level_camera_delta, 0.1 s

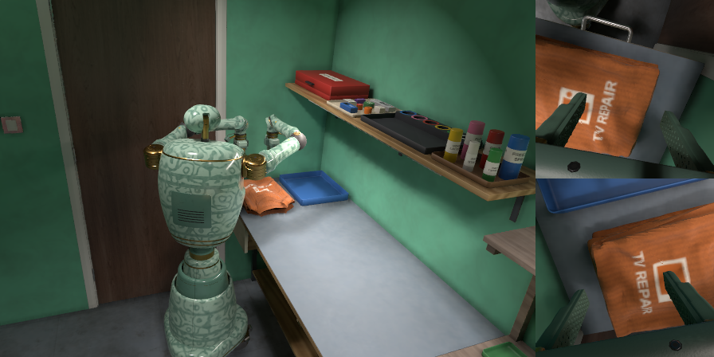R 66 875 2223, 2 100 -1, 36 -2 -93, 84. L -116 874 2157, 1 100 -2, -36 2 93, 84. Base. Camera 1107, 2 42 91, 100 -5 0

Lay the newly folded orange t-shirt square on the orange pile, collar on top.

R507480481500500500504 L507479480500501500503 B500500500
